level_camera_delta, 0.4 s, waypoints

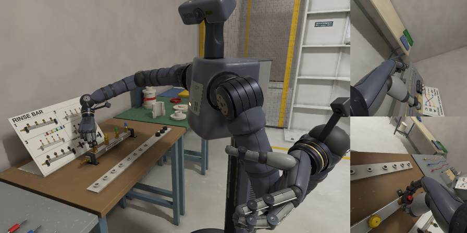R -422 483 1012, 2 100 1, 18 1 -98, 27, tips 15 24 125, 24 66 126, 6 66 125, -10 42 56, -22 42 51. L 93 212 303, -100 -5 5, 7 -33 94, 96, tips 15 12 123, 21 -106 124, 4 -106 125, -13 -107 122, -28 -104 102. Base. Camera 575, -1 33 94, 100 3 0

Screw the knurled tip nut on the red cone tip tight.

R500501500500416501508t499497500i500505500m500504500r500500500l501499501 L500500500 B500500500
